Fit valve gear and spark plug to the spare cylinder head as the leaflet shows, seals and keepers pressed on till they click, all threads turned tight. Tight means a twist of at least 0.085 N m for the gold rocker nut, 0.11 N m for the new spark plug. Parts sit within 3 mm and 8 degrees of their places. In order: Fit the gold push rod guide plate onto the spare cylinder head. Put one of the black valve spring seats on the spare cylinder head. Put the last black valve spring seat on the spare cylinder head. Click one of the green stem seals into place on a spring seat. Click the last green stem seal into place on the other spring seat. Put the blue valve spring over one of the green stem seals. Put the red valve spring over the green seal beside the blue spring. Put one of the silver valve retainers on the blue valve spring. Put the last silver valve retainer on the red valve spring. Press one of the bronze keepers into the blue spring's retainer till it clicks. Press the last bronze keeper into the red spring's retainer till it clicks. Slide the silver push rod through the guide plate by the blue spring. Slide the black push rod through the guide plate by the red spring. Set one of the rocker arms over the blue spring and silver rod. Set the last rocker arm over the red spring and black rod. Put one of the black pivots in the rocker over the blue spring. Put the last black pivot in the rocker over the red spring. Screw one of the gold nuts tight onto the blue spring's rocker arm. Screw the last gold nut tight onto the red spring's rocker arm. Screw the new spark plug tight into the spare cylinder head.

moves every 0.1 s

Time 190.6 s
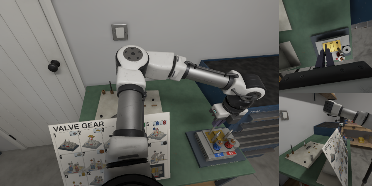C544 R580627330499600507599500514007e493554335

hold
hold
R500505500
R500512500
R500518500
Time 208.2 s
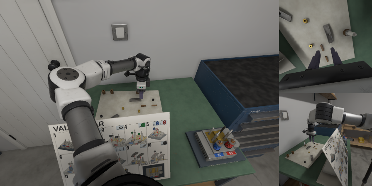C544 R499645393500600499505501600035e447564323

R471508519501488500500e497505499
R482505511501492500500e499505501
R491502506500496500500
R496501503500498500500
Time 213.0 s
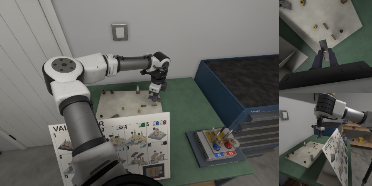C544 R522633372500600500544500590020e449555322

R543492465500520500500e515494507
R542492464499520500500e519495509
R542492464499520500500e520495509
R542492465500520500500e523496510
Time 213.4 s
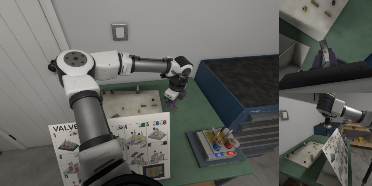C544 R540630357500600500569500573020e457552325

R543491465500519500500e526497511
R543491464499519500500e528497511
R543492464499520500500e531497511
R542492464500520499500e533498510
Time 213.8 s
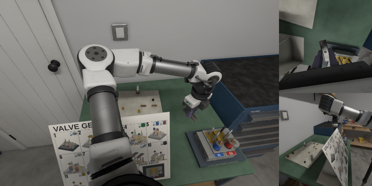C544 R559626341500600500587500549020e469551330

R542492465500520499500e536499509
R542491465500520500500e539499508
R541492466500518500500e540499506
R537494469500516500500e538499504
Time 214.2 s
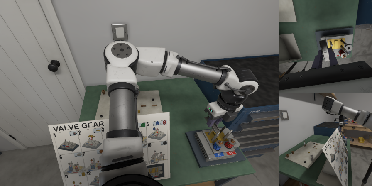C544 R576623326500600500597500523020e486550333

R525499479500512500500
R512505489500506499500
R505507496499502499500
R502504499499501500500
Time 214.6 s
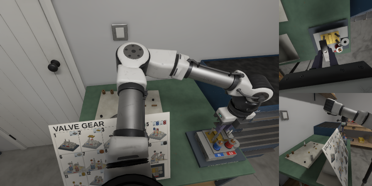C544 R582625322500600500599500514020e493552334

R501501500
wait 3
R500500500
hold
hold
R500502500
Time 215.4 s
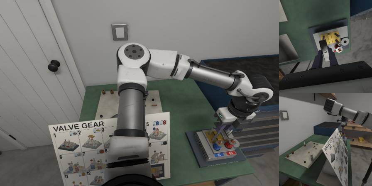C544 R582625322500600500599500514020e494552335

R500505500500499499500
R499506500
R499505500
R500504500
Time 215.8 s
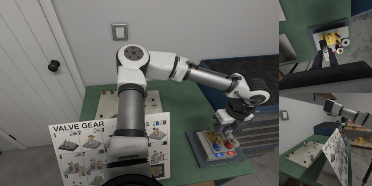C544 R582627322501600500599499515020e493553335

R500503500
R500502500
hold
hold
hold
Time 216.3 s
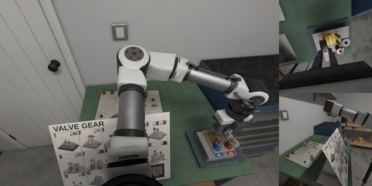C544 R582628322501600500599499515020e493554335

R500505500
R500510500
R500511500
R500509500
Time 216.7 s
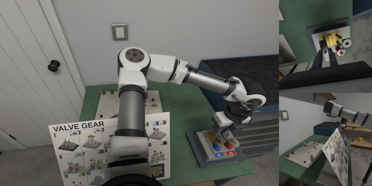C544 R582631322501600500599499515020e494556336

R500505500
R500502500500500500510
R500500500500500500509
hold
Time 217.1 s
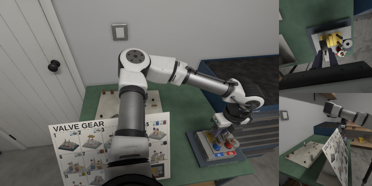C544 R582633322501600500599499515020e494556336

hold
hold
hold
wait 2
R500491500e500492498
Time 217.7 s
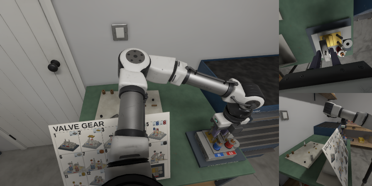C544 R582632322501600499599499515029e494556336

R500481500e499487496
R499468500e496483495
R495461501500501501506e492488496
R480467507500505501500e477495497
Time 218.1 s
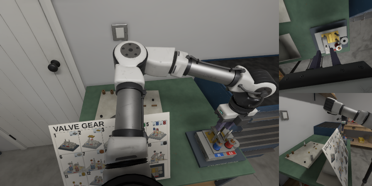C544 R580618322500600500599500513029e492550334

R463481512500508500500e461499495
R453494516500510500500
R450502516500511501500
R450506516500511501500
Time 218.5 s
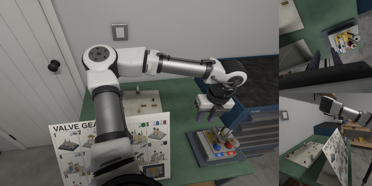C544 R560616329500600500600500498035e473552331

R450507517500511500500e452509485
R450507517500512501500e453508482
R450507517500512501500e455510480
R450507517500511501500e456510477
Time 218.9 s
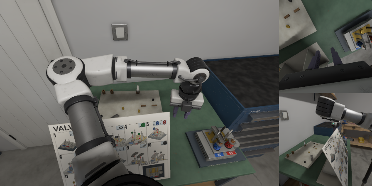C544 R538619336500600500598500480035e451556324

R449506517500511501500e459510475
R449506516500511501500e461510473
R450506516500511500500e465511472
R450507516500511500500e468510471
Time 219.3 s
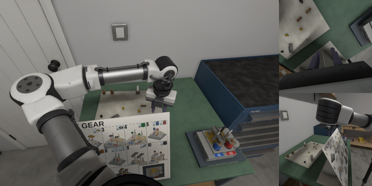C544 R517622343501600500593499464035e434561312

R450507517500511501500e470510471
R450506517500511501500e474510472
R450506516500512501500e477508472
R450507516500512501500e479509473
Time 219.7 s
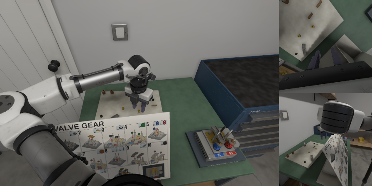C544 R495624350500600500586500448035e422565300

R450507517500511501500e482509475
R450506517500511500500e485509477
R450507516500511500500e487507478
R451510516500511501500e489507481
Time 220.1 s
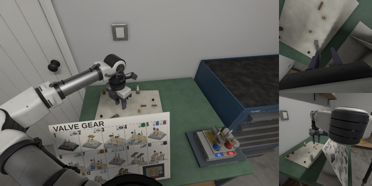C544 R473627358501600500576499435035e416569290

R455515515500511501500e492510486
R468526511501508500500e494515490
R482536506501504500500e496518494
R492531502
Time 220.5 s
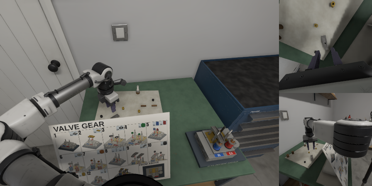C544 R461640362501600500569500428035e413576286

R498520501
R500510500500500501500
R501505500
hold
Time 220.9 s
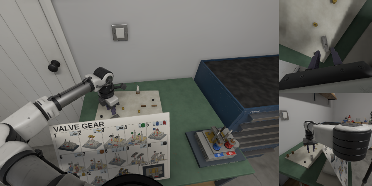C544 R461644362500600500569500428035e413579286

hold
hold
hold
Re501478501
Re503462502
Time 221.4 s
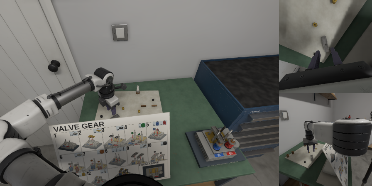C544 R461644362500600500569500428035e414575286

Re506460504
Re507465503
Re509466504
Re510468504
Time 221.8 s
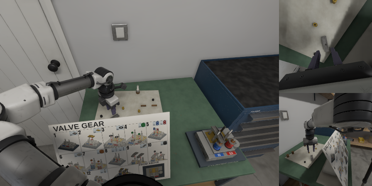C544 R461644362500600500569500428035e417559288

R500499501
Re503492501
hold
hold
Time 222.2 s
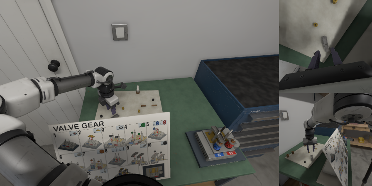C544 R461644362500600500569500428035e419553289

hold
hold
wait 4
R500507499500500500495
R500516499
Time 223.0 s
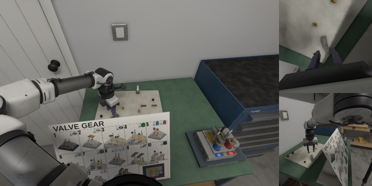C544 R461646362500600500569500428035e419554289

R500523499
R499527500
R500526499e500512506
R500523499e501510506
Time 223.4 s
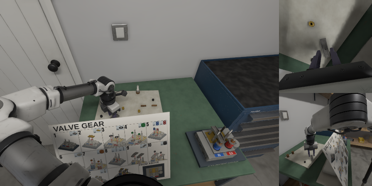C544 R461657361500600500569500428030e418560291

R500518500e500509504
R500513500
R500506500
hold
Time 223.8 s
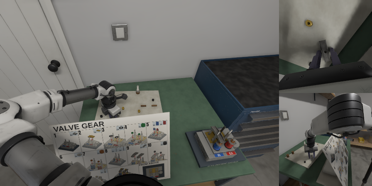C544 R461662361500600500569500428030e418564293

R500500500
R500500500500500500495
hold
hold
R500500500500500500495
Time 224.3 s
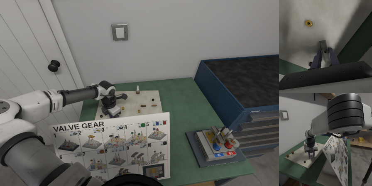C544 R461662361500600500569500428021e418564293

hold
R500500500500500500495
hold
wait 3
R500491500
